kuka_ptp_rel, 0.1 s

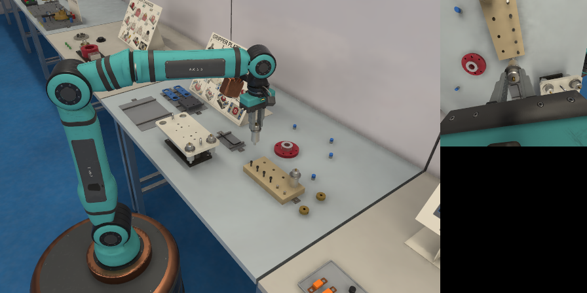R joints 13 -5 97 0 88 -116, 592 -120 1039, 0 -1 -100, -97 -22 0, 23. Base. Camera 110 -1021 1700, 29 75 -59, 93 -37 -1

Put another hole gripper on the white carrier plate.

PTP_REL {A1 -2.30, A2 -1.38, A3 1.21, A4 0.00, A5 0.17, A6 2.30}
GRIP(13.7)
